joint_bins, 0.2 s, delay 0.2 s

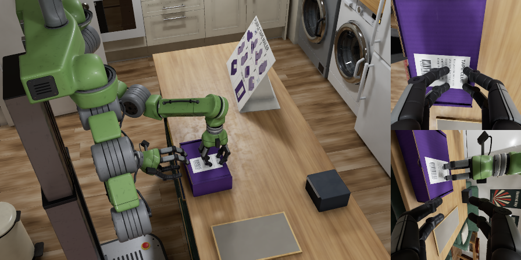R joints -91 -68 20 138 -25 -116 137, 306 -147 1044, 90 -7 -44, 43 -13 90, 50, tips 18 -33 147, 18 33 147, -18 33 147, -18 -33 147. L joints -38 5 57 40 49 -132 -99, 452 -84 957, -4 0 -100, 99 -10 -4, 25, tips 18 21 148, 18 -20 147, -18 -20 147, -18 22 147. Torso joints 802. Base. Camera 59 -1167 2112, 22 72 -66, 94 -33 -5

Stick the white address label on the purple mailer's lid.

129 128 128 128 127 130 127 101 128 128 128 128 128 128 128 128 128 128 128 128 130 126 125 131 125 131 124 50 128 127 127 128 128 128 128 128 128 128 128 128 128 128 128 128
